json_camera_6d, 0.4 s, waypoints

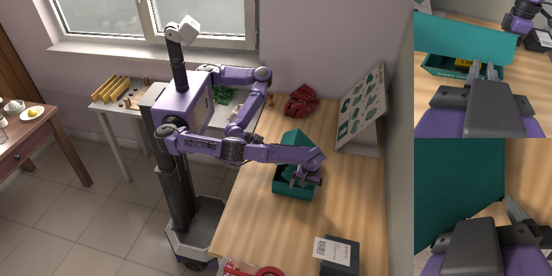R 428 223 1378, 2 71 70, 93 24 -28, 94. L 307 78 1440, 87 49 0, -37 65 -66, 19. Base. Camera 1219, -11 -74 -66
{"right": {"position": [0.428, 0.223, 1.378], "rotation": [0.367, -0.658, 0.657, 0.930, 0.243, -0.277], "gripper": 0.094}, "left": {"position": [0.307, 0.078, 1.440], "rotation": [0.320, -0.582, -0.747, -0.366, 0.652, -0.664], "gripper": 0.019}, "base": [0.000, 0.000, 0.000]}

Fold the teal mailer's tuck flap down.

{"right": {"position": [0.429, 0.231, 1.387], "rotation": [0.355, -0.653, 0.669, 0.934, 0.222, -0.279], "gripper": 0.094}, "left": {"position": [0.359, 0.104, 1.437], "rotation": [0.325, -0.583, -0.745, -0.360, 0.652, -0.667], "gripper": 0.020}, "base": [0.000, 0.000, 0.000]}
